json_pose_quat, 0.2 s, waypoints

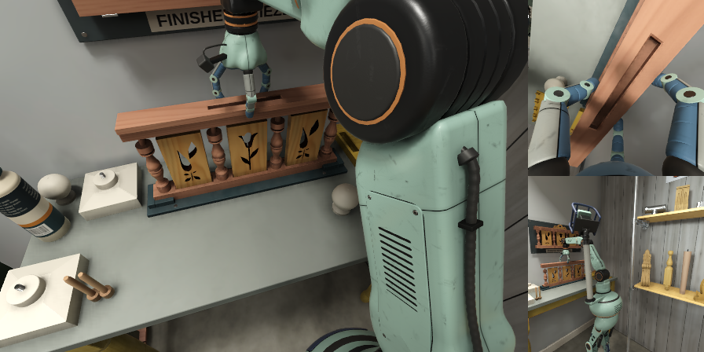R 532 85 244, -1 1 -100, 100 -2 -1, 88, tips 0 -36 148, 49 34 146, -49 34 146. Base. Head -17 49. Camera 45 188 560, 63 -19 -75, -29 -96 0
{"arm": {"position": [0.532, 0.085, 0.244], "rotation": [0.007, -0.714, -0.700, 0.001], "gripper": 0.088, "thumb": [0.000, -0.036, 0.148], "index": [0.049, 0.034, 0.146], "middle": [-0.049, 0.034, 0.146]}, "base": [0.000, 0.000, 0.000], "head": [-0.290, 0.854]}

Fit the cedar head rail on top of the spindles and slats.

{"arm": {"position": [0.532, 0.086, 0.242], "rotation": [0.005, -0.714, -0.700, 0.000], "gripper": 0.073, "thumb": [0.000, -0.024, 0.145], "index": [0.049, 0.027, 0.146], "middle": [-0.049, 0.027, 0.146]}}
